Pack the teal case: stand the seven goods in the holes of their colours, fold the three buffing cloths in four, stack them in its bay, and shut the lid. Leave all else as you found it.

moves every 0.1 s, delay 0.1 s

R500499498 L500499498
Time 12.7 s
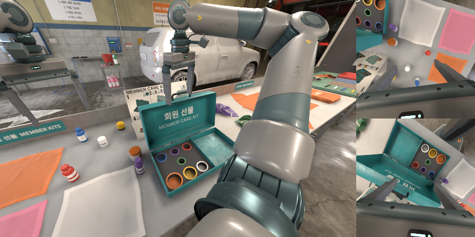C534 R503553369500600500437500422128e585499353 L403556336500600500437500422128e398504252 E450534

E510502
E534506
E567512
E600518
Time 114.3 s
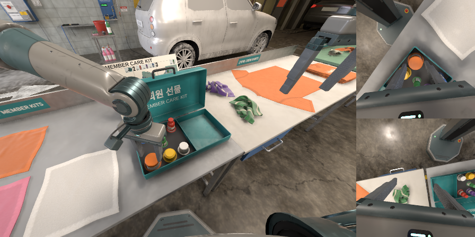C544 R600549333500600500401500487128e649495265 L476603305500600500403500525062e396507312 E493545

L499474499
L499485499
hold
hold
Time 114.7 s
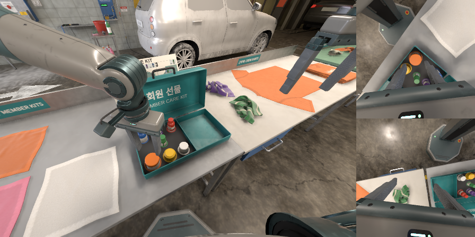C544 R600549333500600500401500487128e649495265 L476593305500600500403500525062e395501307 E493545

hold
hold
B499502501
B498509505
B496519510
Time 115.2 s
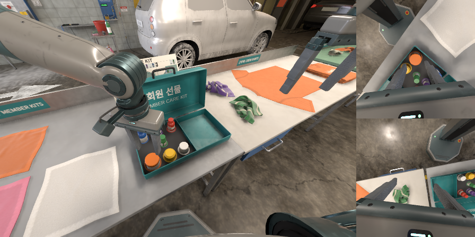C544 R600549333500600500401500487128e649495265 L476593305500600500403500525062e394501307 E493545

B493530515
B491540520
B489548525
B487555529
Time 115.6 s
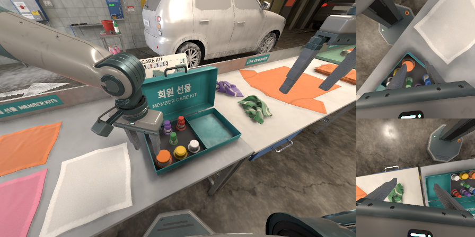C545 R599550333500600500401499487128e648494265 L475593305500600499403500525062e393501306 E493545

B484560532
B483564534
B483566535
B483567536
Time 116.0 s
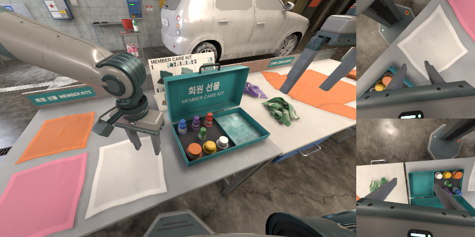C545 R599549333500600499401500487128e649495265 L476593305500600499403500525062e394501307 E493545

B483566536
B484564534
B485560532
B487554529
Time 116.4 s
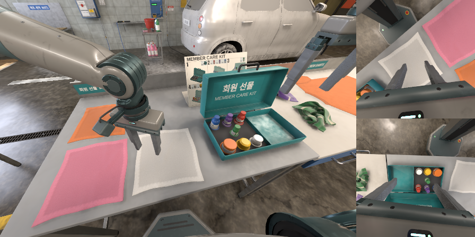C544 R600549333500600500401500487128e650495265 L476593305500600500403500525062e395501307 E493545

B489547526
B491539521
B493530516
B495521511
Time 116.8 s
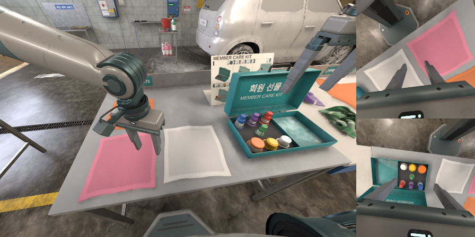C544 R600549333500600500401500487128e650495265 L476593305500600500403500525062e396501308 E493545

B497510505
hold
hold
hold
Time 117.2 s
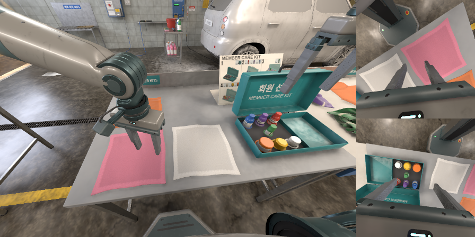C544 R600549333500600500401500487128e650495266 L476593305500600500403501525062e396501308 E493545

hold
hold
hold
hold
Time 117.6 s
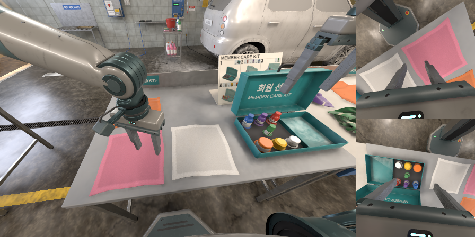C544 R600549333500600500401500487128e649495265 L476593305500600500403500525062e394501307 E493545

hold
hold
hold
hold
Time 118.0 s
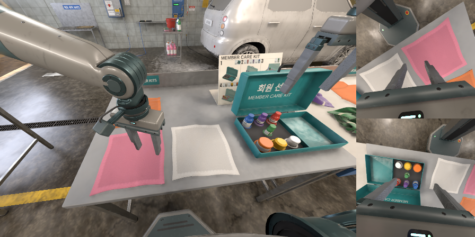C544 R600549333500600500401500487128e649495265 L476593305500600500403500525062e395501307 E493545

hold
R500499498
R501500498500501500500
R502500497500503501500
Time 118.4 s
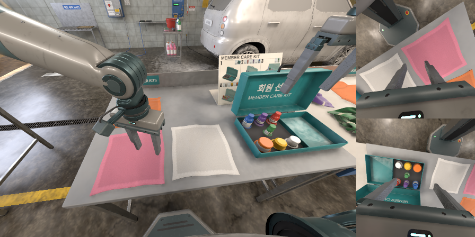C544 R600549333500600500401500487128e649495265 L476593305500600500403500525062e395501307 E493545

R504501496500504501500
R505501495501506501500
R507502495501507501500e505505493
R508503494501509502500e506506491
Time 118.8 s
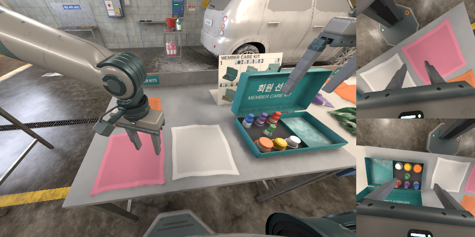C544 R602550332499600500400499492128e651497264 L476593305500600500403500525062e395501307 E493545

R509505493500510503500e507508490
R510506492500511503500e509512489
R511508491500512503500e510515489
R511508491500513503500e510515488
